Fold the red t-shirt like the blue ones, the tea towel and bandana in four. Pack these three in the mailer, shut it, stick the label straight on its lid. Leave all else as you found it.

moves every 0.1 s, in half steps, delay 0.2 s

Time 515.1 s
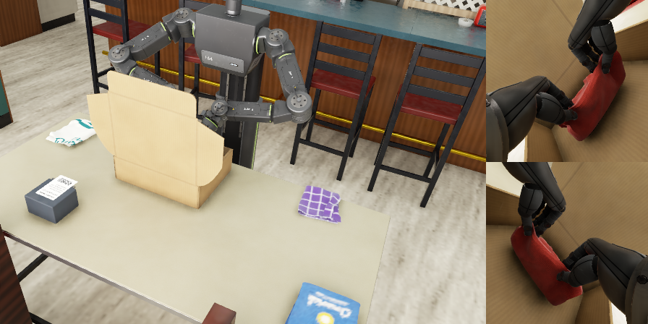C535 R451731593500597475498475403002t514529605i519543606m504543607r489540602l477540592e392680671 L472731583482597483570525567002t513472606i518458605m504458607r489460603l477460592e571680598

R514532531512498501500e504506500 L514532531507504492500
R513532529509498500500e504508503 L513532529507502492500
R512530528509498500500 L512528528507502492500
R510526524509498500500 L510524524506502495500
R507518519 L509518518504502495500
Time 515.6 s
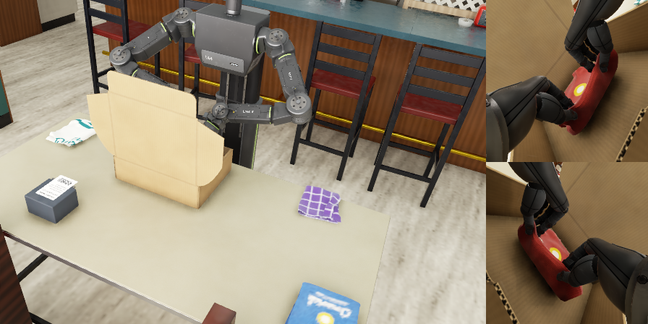C535 R453738598500598483499483402002t514529605i519543606m504543607r489540602l477540592e393682672 L475738589487598488572518567002t513472606i518458605m504458607r489460603l477460592e571682600

R504512512504498500500 L506512512
R504506507
R502502504 L502502504
hold
hold
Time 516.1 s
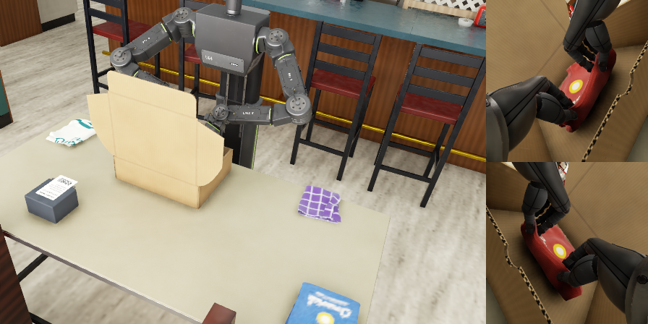C535 R455742601500599486501486401002t514529605i519543606m504543607r489540602l477540592e393683672 L476742592489599490573514566002t513472606i518458605m504458607r489460603l477460592e571684601

R502506508 L504506507
R505512513 L506512512
R505512513 L506514512
R505508509 L505508509
hold
hold
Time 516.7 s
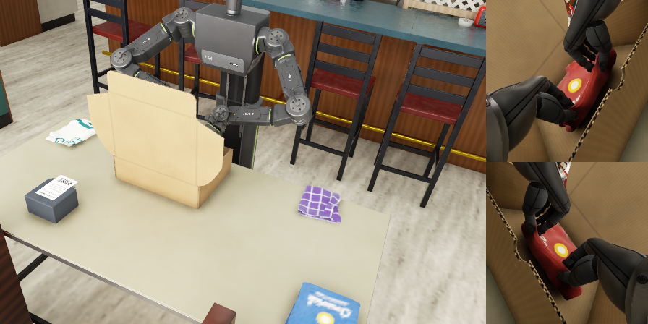C535 R455743603500599486501486401002t514529605i519543606m504543607r489540602l477540592e393684673 L477743593489599490573514567002t513472606i518458605m504458607r489460603l477460592e572685601

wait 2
Rt503531484i497484492m500490494r500501500l499502501 Lt504466484i497516492m500509495r500499500l499497501
Rt501514494i499499498m499503498r499511502l497510502 Lt501484493i499499499m499496498r499493500l496489502
R499498503t499492499i500516500m498516499r499522501l499522501 Lt500506498i500482501m500480500r499479500l498478501
Rt498484500i499520500m498518500r501523500l501524500 Lt500515499i499478500m500479499r499478500l500477500
Rt498480500i498521498m498516498r501514499 Lt500520499i499479498m502482498r501483499l502484499
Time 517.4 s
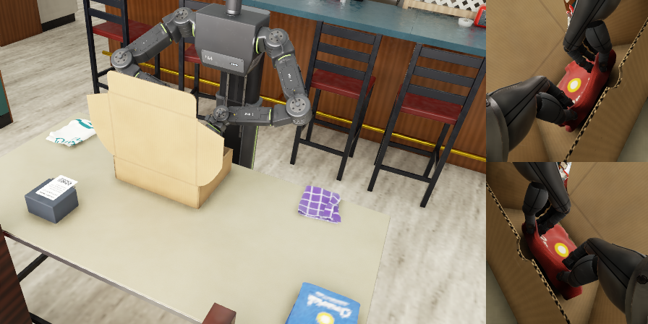C535 R455744603500599486501486401003t514529605i519545606m506545607r489542603l475543593e394685673 L477744593489599490573514566002t513472606i519457606m502456606r489458603l476457593e572685601

Rt499486500i499512499m499511499r501509499l502509499 Lt499514500i499488498m501491499r501491499
Rt500495499i499504499m500505499l501504499 Lt500505500i500496499r501495499l501495499
Rt501500500 Lm500499501l501497499
Rt500501500 Li500501501r500499500
Lt500499500m500501500
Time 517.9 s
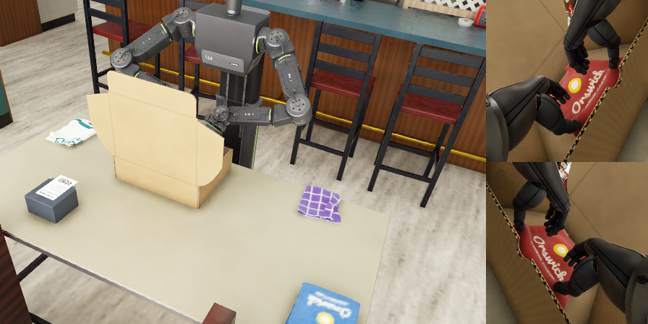C535 R455743603500599486501486401042t512512604i517567605m503565605r489565603l476567592e394685673 L477744593489599490573514566042t513488604i517433605m504434605r489435602l476434593e572685601

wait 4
R501494502 L501494502502500499500
R501488502503500501500 L501488502503500496500
R499474503504500500500 L503474501504500495500
R496462502507502501500 L504462500504498495500
R494448505506502499500 L509448500504498495500e502466481
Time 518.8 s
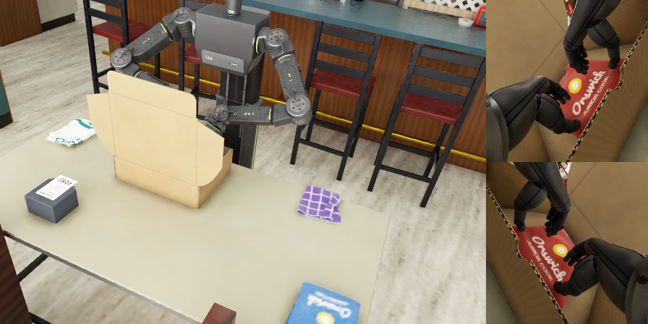C535 R455743603500599487501487401041t512513604i517566605m504566605r489566603l477568592e393684673 L477743593490599491573513567040t513487604i517434606m504434605r489434602l477432592e572685601

R493440508506504499500 L512440501504496495500
R491436513506504499500e483462493 L515436503504496495500
R493436517507504501500 L518434504504494495500
R492436520507506501500 L520436508504496494500
R493436522507506501500 L521438510504496494500
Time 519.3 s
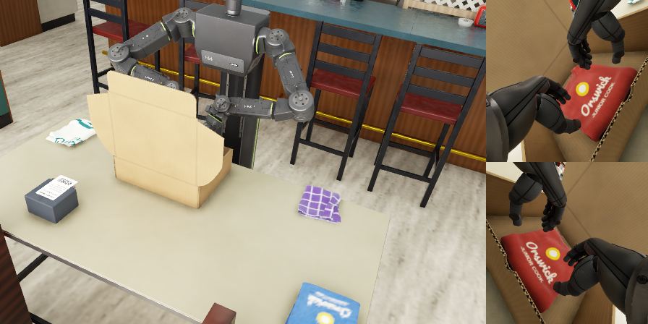C535 R454731605500600492498492400041t512513604i517566605m504566605r489567603l477568592e390678672 L479731593493600495572508569040t513487604i517434606m504434605r489434602l477432592e573677598

R496438527509504500500 L522438513505496493500
R496440531509504500500e485456497 L525442519506496495500
R497446533509504500500e485446492 L526446520506496495500
R498454532e486442489 L524454521506496495500e509462491
R500466527506502499500e490450489 L520466517e504460491
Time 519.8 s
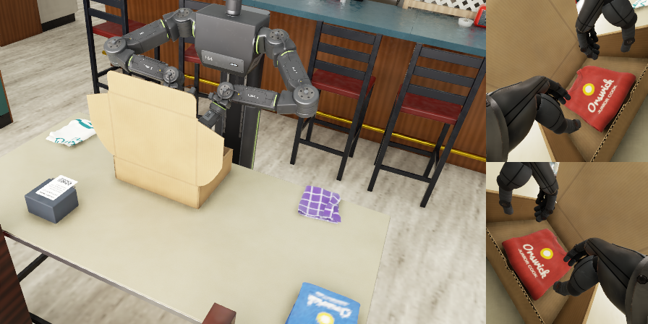C535 R452720609500600497495497400041t512513604i517566605m504566605r489567603l477568592e388672672 L483720596497600497570504571040t513487604i517434606m504434605r489434602l477432592e575673596

R501476520504502500500e494462492 L514476513503498496500e499464489
Re497478495
L505494504
hold
R501498502
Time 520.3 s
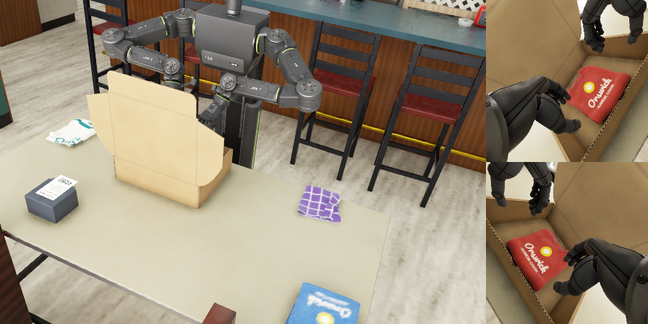C535 R452714613500600500494500400041t512513604i517566605m504566605r489567603l477568592e386663671 L487714598499600500569501572040t513487604i517434606m504434605r489434602l477432592e577666595

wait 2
B501496500
B503486499
B506471499
B509457498
L488498506 B511447497
